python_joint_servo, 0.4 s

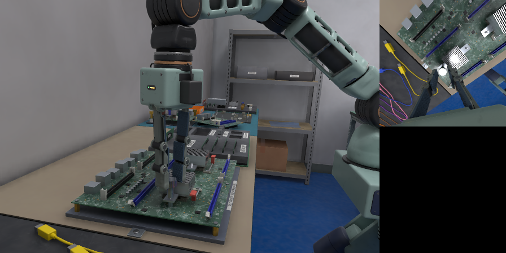R joints -2 47 60 78 -40 77 -91, 486 337 66, 0 0 -100, -45 -89 0, 31. Torso joints 271. Base. Camera 354 792 252, 21 -96 -21, -97 -22 3
arm.servo_j([-0.037, 0.825, 1.041, 1.365, -0.706, 1.344, -1.585])
arm.gripper.move(0.031)
torso.move(0.271)
base.move(0.000, 0.000, 0.000)

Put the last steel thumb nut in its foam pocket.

arm.servo_j([-0.133, 0.732, 0.830, 1.368, -0.541, 1.272, -0.738])
